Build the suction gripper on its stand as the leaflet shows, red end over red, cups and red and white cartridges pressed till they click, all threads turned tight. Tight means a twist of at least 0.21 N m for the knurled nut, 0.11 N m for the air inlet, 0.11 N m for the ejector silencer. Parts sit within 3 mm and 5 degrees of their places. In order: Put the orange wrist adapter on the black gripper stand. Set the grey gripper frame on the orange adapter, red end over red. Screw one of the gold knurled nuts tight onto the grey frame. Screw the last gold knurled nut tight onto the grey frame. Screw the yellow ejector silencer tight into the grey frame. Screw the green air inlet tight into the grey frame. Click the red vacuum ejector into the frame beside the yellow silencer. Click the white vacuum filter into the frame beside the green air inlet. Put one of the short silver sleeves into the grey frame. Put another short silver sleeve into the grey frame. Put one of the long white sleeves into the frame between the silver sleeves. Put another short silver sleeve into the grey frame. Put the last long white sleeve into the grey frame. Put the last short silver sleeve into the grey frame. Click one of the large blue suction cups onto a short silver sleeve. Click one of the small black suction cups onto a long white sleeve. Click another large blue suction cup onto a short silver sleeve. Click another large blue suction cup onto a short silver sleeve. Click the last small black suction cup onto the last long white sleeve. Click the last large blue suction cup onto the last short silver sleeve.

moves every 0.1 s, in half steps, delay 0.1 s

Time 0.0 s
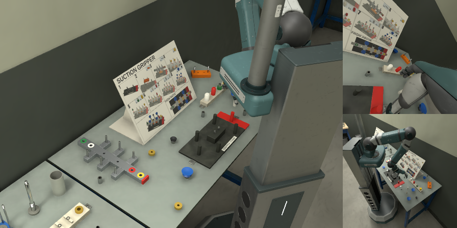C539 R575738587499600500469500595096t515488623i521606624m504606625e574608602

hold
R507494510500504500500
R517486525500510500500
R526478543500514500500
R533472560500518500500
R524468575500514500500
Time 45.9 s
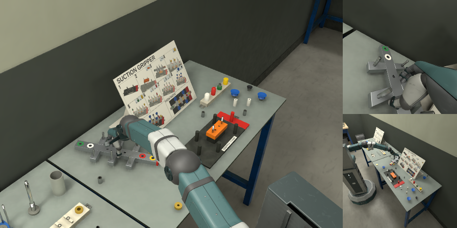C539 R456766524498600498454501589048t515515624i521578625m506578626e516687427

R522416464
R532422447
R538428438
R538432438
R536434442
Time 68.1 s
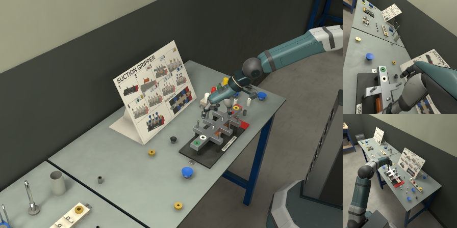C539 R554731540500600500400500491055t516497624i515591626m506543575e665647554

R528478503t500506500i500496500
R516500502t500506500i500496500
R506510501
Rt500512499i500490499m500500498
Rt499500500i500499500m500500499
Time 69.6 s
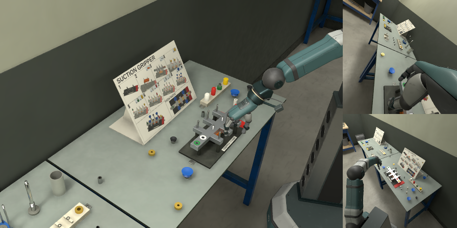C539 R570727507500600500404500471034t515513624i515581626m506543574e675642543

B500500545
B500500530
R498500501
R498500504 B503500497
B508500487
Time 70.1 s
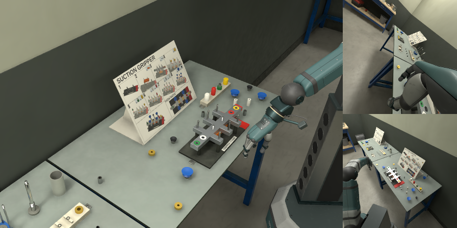C539 R581727485499600500410499457034t515513624i515581626m506543574e680642535

B513500480
B519500472
B524499464
R500500500 B529499456
R498500501 B534498451
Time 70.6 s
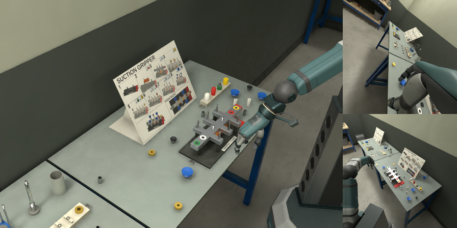C539 R573727490499600500406499466034t515513624i515581626m506543574e677642532

B539498445
B542498439
B545497434
R499500503 B549497429
B552496426
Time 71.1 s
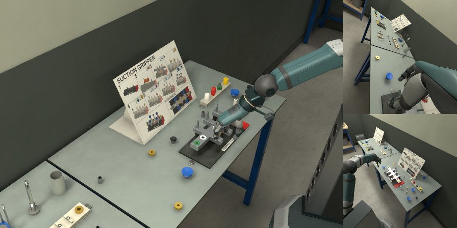C539 R556727505499600500401499487034t515513624i515581626m506543574e666642523

B553496422
B554496421
B556496421
B557496419
B556495418
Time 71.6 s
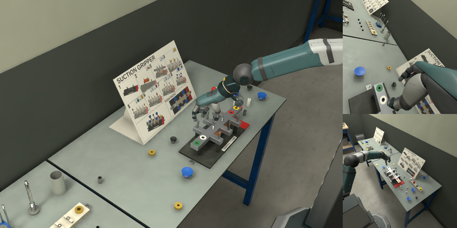C539 R540727530500600501401499517034t515513624i515581626m506543574e650642514

B555495419
B554496423
B552496426
B550496428
B547496432
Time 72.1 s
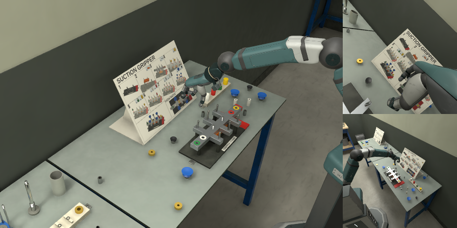C539 R531727559500600501411500546034t515513624i515581626m506543574e631642511

B544497438
B540497444
R500500500 B536497449
B531498456
B526498464
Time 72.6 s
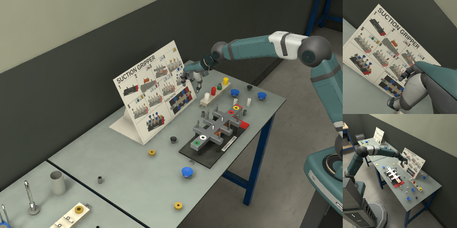C539 R531727584500600501425500566034t515513624i515581626m506543574e616642513

B521498471
R502500499 B516499478
B510499487
R499498498 B505499493
hold
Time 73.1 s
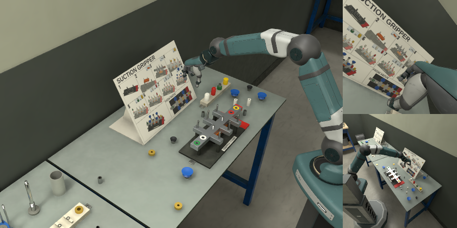C539 R531727593500600501432500573034t515513624i515581626m506543574e610642514

hold
hold
R499496481500498500500 B500500500
R495492460500494500500
R493496440500492500500
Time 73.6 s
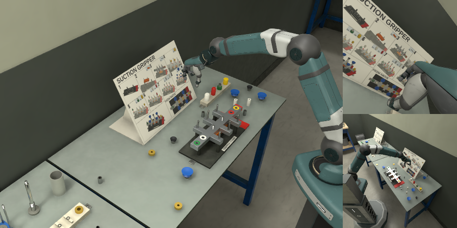C539 R531727592500600500431500573034t515513624i515581626m506543574e610642513

R492508423500490500500
R491518407500486500500
R490520398500486500500
R489522397499484498500
R488522395499484498500
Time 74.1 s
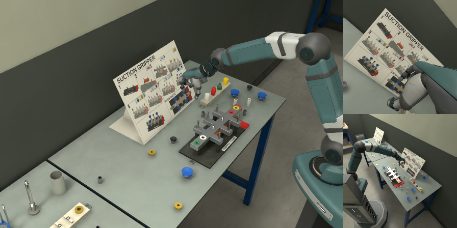C539 R529729570499600501424499565034t515513624i515581626m506543574e613635503

R488522395500482500500
R487524394500482500500
R487524394497482499500
R487522394497482499500
R487522394499480498500
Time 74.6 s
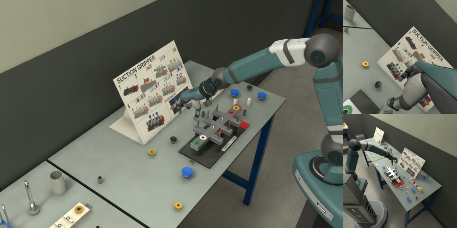C539 R526736542500600501414499551034t515513624i515581626m506543574e614632493

R487522394500478500500
R487524391500478500500
R487524391497478499500
R488522392497478499500
R488524392498478501500
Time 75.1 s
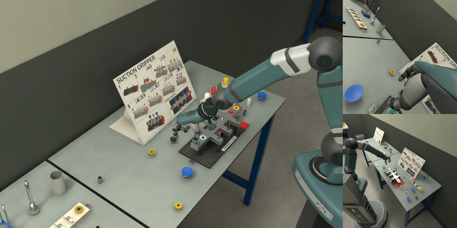C539 R523742514500600501405500533034t515513624i515581626m506543574e614630486

R487524391498478501500
R487524391499476498500
R487522391500476500500
R488522392498478501500
R489524394498478501500
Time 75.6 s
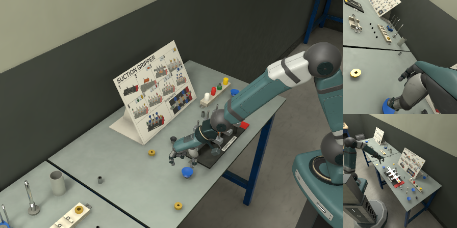C539 R520748486500600501401500511034t515513624i515581626m506543574e610632479

R490524398500478500500
R491522415499482498500
R493522432497488499500
R495522453498492501500
R497518471498494501500
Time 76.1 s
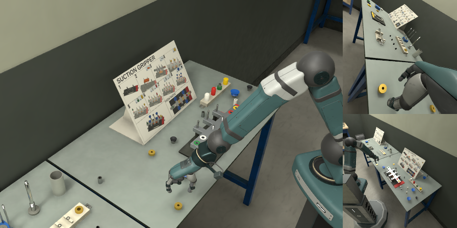C539 R518755463500600500400500494034t515513624i515581626m506543574e603635472

R500510486
hold
hold
hold
R500512500t500506500i500495500
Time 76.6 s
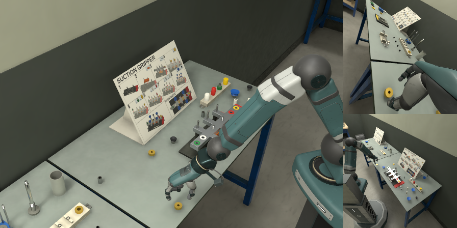C539 R518757459500600500400500491034t515513624i515581626m506543574e601636471

R500526500
R498534501
R498536501t500504500i500494500
R500532500t500504500i500494500
R500526500i500494500
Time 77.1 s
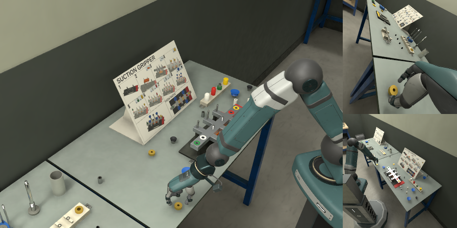C539 R518765459500600500400500491025t515519624i515575626m506543574e596639470

R500518500t500504500i500494500
R500510500t500504500i500494500
Rt500504500i500494500
R500502500t500504500i500493500
Rt500505500i500493500
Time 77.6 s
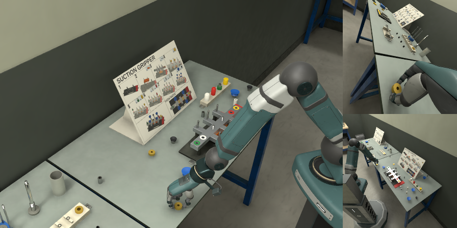C539 R518768459500600500400500491015t516525625i516566626m506543574e593641470

Ri500498500
Rt500504499i501494498m500500499
Rt500508498i501490497m500500497
Rt501512497i502486496
Rm500500497
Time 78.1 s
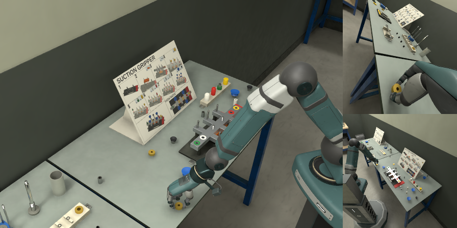C539 R518768459500600500400500491012t516526625i516563626m506544573e593642470

R501496502t501514497i502487496m500500497
R501480502500500500500m500500497
R503460508500502500500m500500497
R511448527500506500500
R519446547500510500500t500513497m500500497
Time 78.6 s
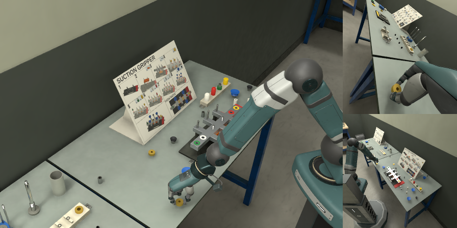C539 R518763461500600500400500492012t516526625i516562626m506544569e596639471

R528454570500516500500
R534464588500520500500
R537472595502522499500m500500497
R539476599502522499500
R541478600502524499500
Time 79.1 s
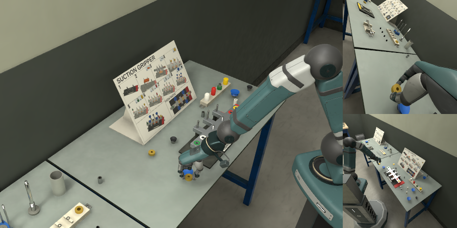C539 R527752481500600500400500509012t515526625i516562626m506544565e610631477

R539478601500526500500m500501498
R540476603500526500500
R540476603502526499500
R541478605502526499500
R541478605501526497500
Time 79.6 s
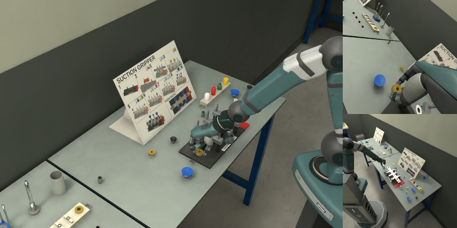C539 R537746507499600500406499533012t515526625i516562626m506545562e621627482

R543476604502526499500
R542478602502526499500
R541478600500526500500
R540482596500524500500
R535488585502520499500
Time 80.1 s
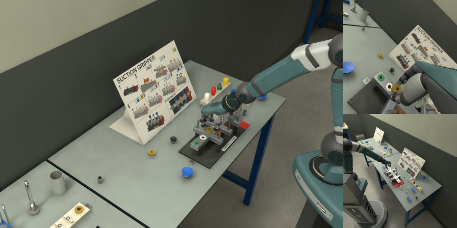C539 R548740533499600499416500555012t515526625i516562626m506545562e627626486

R528496568502516499500
R518508545502510499500
R512514526t502513496
R506510513500502500500
R503504505500502500500
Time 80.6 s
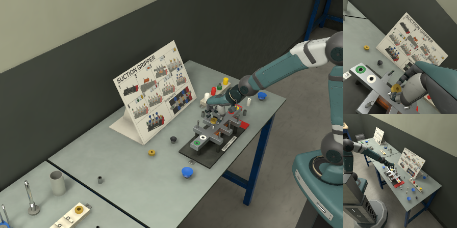C539 R553740545500600500422500563012t516526625i516563626m506545562e627627489

hold
hold
hold
R500506500
R500510500
R500510500
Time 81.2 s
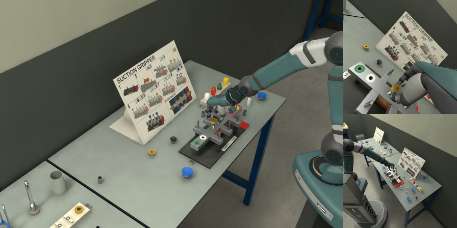C539 R553741545500600500423500564012t517526624i516563626m506545562e627627490

R500510500
R500512500
R500512500
R500510500t500513497
R500510500
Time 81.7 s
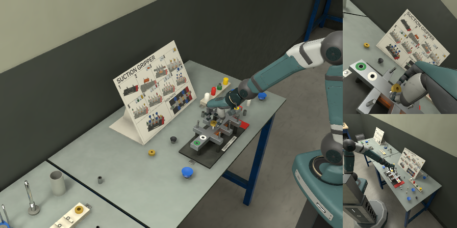C539 R553744545500600500423500564012t517526624i516563626m506545562e625628492

R500510500
R500510500
R500510500
R500512500
R500510500
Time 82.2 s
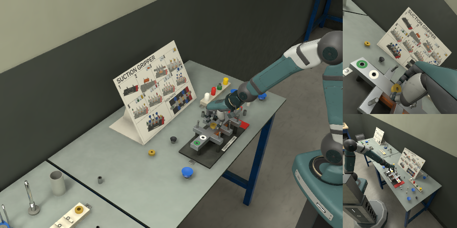C539 R553747545500600500423500563012t516526624i516562626m506545562e623629493

R500498500
hold
hold
hold
hold
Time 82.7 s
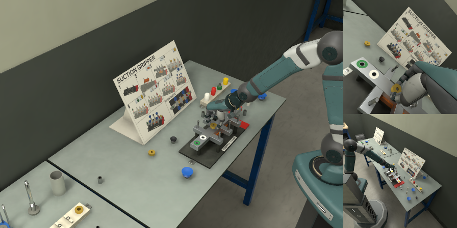C539 R553747545500600500423500564012t516526624i516562626m506545562e623629493

hold
R499500498507490496500t500508498i501493498
R499500496513480494500t500501500i500499500
R499502496516476492500t500498500i500502500
R499502496516476492500t500496500i500503500
R499502496516476492500t499495500i500507500m500500502
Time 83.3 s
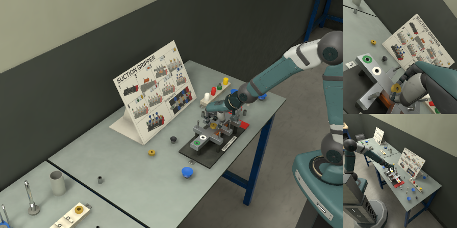C539 R553747545504599509414499551015t517525624i516564626m506545562e623628493

R499500496515476490500i500507500
R499500496515476490500t499500500i500505500m500498507
R502500492514478493500t499502500i500501500m500498508
R510500472509484496500m500499508
R519500461502490499500m500501505
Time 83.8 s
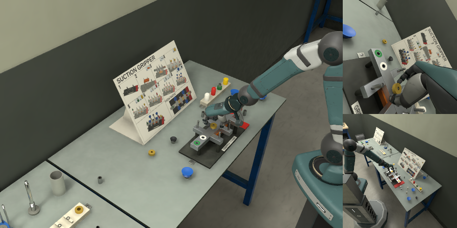C539 R554747544508597524405500531019t516522624i516571626m506543570e623628492

R517500486500500500500m500500502
R511500524500508500500i500498499m500500502
R514500543500512500500i499496499m500500501
R515500548500512500500
R485502539500504500500i499490498
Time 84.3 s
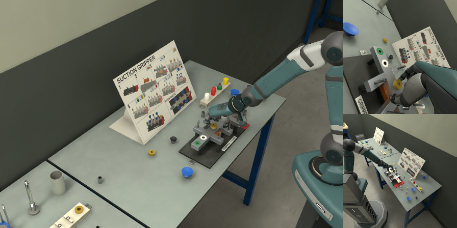C539 R557747545509597525406500534021t515523624i515576626m506543574e625627491

R448500527500498500500
R454500499499494498500i500499500
R478500471500492500500i500502501
R486498457501490502500t503504500
R486498454501490502500t508508499
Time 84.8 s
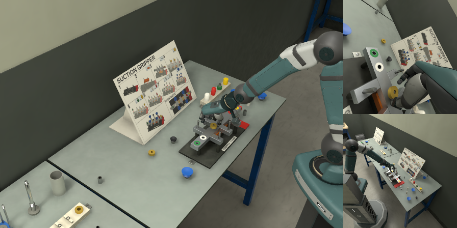C539 R550748546508597525405500530026t509516625i515570625m506543574e621629494

R516500463500496500500t508512499
R552500477500504500500t506512499
R548500504500508500500t501503500
R523500530500510500500t499499500
R513502544499512498500t498497500
